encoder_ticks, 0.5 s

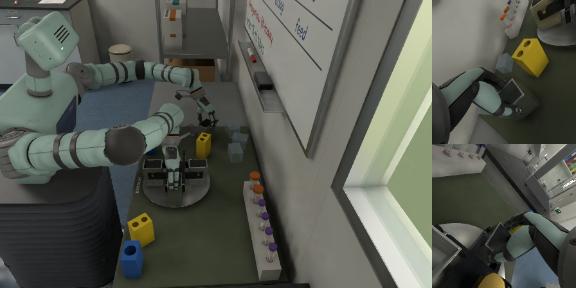R joints 116 44 -97 103 -133 134 -61, 486 -135 113, 0 0 -100, 1 -100 0, 59, tips 13 5 105, 17 76 106, 4 77 105. L joints 66 65 -42 97 98 -73 24, 602 218 96, 0 0 -100, -78 62 0, 41, tips 13 -12 104, 17 -65 105, 3 -65 105. Torso joints 157. Base. Camera 549 -839 801, 7 79 -61, 100 -6 4
3369,2546,943,3222,533,3572,1353,59,13,5,105,17,76,106,4,77,105,2798,2786,1575,3155,3160,1216,2326,41,13,-12,104,17,-65,105,3,-65,105,157,0,0,2048

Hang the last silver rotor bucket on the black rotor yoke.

3369,2548,944,3225,534,3573,1355,60,13,4,105,17,77,106,4,78,105,2862,2810,1580,3156,3230,1155,2356,26,14,-34,100,17,-51,102,3,-57,103,157,0,0,2048
